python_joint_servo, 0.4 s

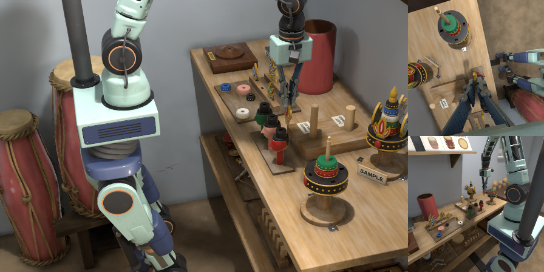R joints 5 20 -23 107 10 55 58, 443 -181 253, 0 1 -100, -100 -1 0, 7. Torso joints 425. Base. Camera -64 -1462 1045, 17 82 -55, 97 -23 -4
arm.servo_j([0.086, 0.350, -0.396, 1.868, 0.169, 0.959, 1.004])
arm.gripper.move(0.007)
torso.move(0.425)
base.move(0.000, 0.000, 0.000)

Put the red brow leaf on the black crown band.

arm.servo_j([0.285, 0.473, -0.420, 1.701, 0.220, 1.014, 0.791])
arm.gripper.move(0.000)
